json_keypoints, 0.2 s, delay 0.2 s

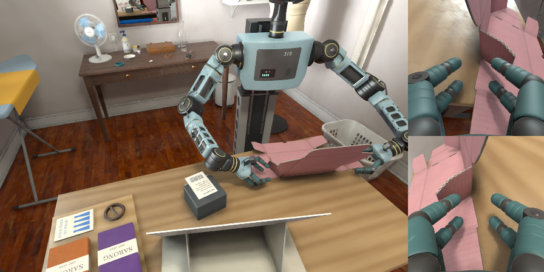R 481 -126 827, -2 89 -46, 92 -16 -35, 39, tips 18 -27 131, 19 27 131, -19 27 131, -19 -27 131. L 468 260 828, 3 -89 -46, -91 -21 35, 38, tips 18 27 131, 19 -27 131, -19 -27 131, -19 27 131. Base. Camera 1134 -413 1520, -80 6 -60, 9 100 -2
{"right": {"points": [484.1, -232.4, 882.5, 454.1, -121.5, 837.3, 508.2, -130.7, 816.6], "thumb": [18.3, -27.5, 131.3], "index": [18.6, 27.3, 131.0], "middle": [-18.6, 26.8, 131.1], "ring": [-18.6, -26.9, 131.4]}, "left": {"points": [464.8, 366.2, 883.2, 442.0, 253.8, 837.6, 494.7, 266.0, 817.6], "thumb": [18.5, 27.2, 131.2], "index": [18.6, -26.7, 131.0], "middle": [-18.6, -27.1, 131.4], "ring": [-18.6, 26.9, 131.1]}, "base": [0.0, 0.0, 0.000]}

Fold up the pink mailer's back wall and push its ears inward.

{"right": {"points": [488.0, -212.0, 873.1, 459.6, -98.2, 834.3, 513.4, -107.3, 812.8], "thumb": [18.2, -27.5, 131.3], "index": [18.6, 27.4, 131.0], "middle": [-18.6, 26.7, 131.2], "ring": [-18.6, -27.0, 131.3]}, "left": {"points": [467.8, 346.3, 873.8, 448.5, 230.7, 834.8, 501.0, 243.7, 813.6], "index": [18.6, -27.6, 131.0], "middle": [-18.6, -27.2, 131.3], "ring": [-18.6, 27.0, 131.1]}, "base": [0.0, 0.1, 0.000]}
